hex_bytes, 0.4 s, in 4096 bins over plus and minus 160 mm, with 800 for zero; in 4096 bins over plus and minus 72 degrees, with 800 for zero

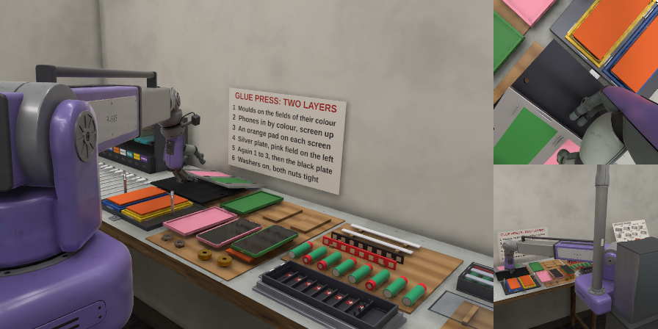R -137 372 1277, 55 59 59, -39 81 -43, 45, tips 16 18 122, 24 78 123, 7 78 123, -9 32 78, -18 32 70. Base. Camera 1237, 1 27 96, 100 -2 0

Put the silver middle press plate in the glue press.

7FB7FB85780080080084A800800800800800800800800800800800800800800800800800800
